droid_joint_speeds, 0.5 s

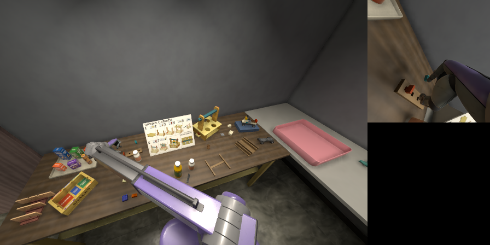R joints -43 81 303 -46 -75 45, 727 439 104, -2 -49 -87, 100 -3 0, 18, tips 15 22 122, 15 73 123, 7 36 86, -8 31 78, -18 32 71. Torso joints 691. Base. Camera 36 147 897, 70 -23 -67, -31 -95 0

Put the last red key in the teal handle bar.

[-0.02, -0.04, 0.013, -0.02, 0.01, 0.05, 0.82, 0.000, 0.000, 0.000, 0.000, 0.000, 0.000, 0.000, 0.000, 0.000, 0.000, 0.000, 0.000, 0.000, 0.000, 0.000, 0.000, 0.000, 0.000, 0.000]
